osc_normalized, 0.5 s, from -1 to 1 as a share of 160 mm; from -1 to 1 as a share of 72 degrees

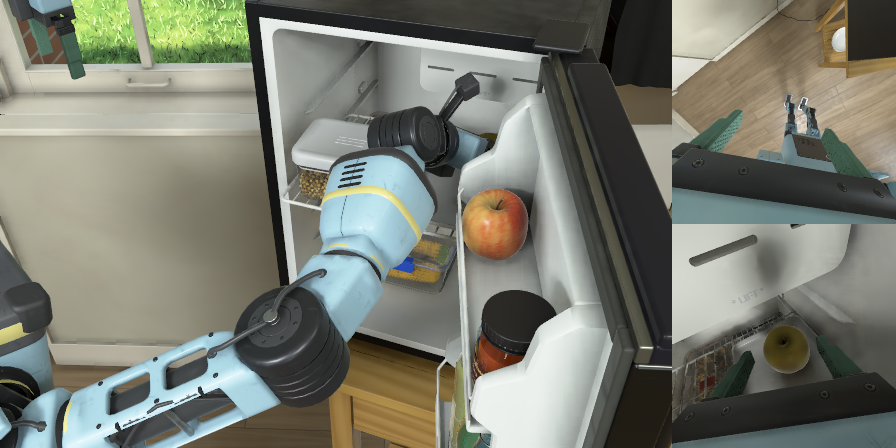R 740 -280 1332, 86 10 -49, 12 -99 0, 86. L 352 252 1430, 0 0 -100, 0 -100 0, 110. Camera 15 -830 1906, 49 61 -62, 75 -66 -4

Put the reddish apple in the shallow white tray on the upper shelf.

[-0.601, -0.096, 0.182, 0.000, -0.003, -0.064, -0.57, 0.000, 0.000, 0.000, 0.000, 0.000, 0.000, -1.00]
